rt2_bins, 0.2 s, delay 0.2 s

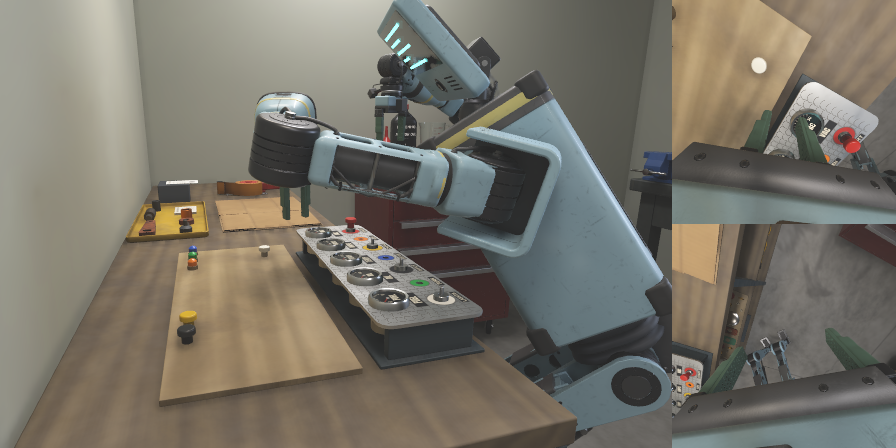R 447 -324 1077, 0 0 -100, -22 -98 0, 110. L 494 168 935, 0 -1 -100, -54 -84 1, 35. Base. Camera -21 1031 1152, 42 -88 -24, -90 -43 0

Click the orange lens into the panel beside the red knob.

0 128 128 128 128 128 128 0 161 159 120 126 127 128 174 128 128 128
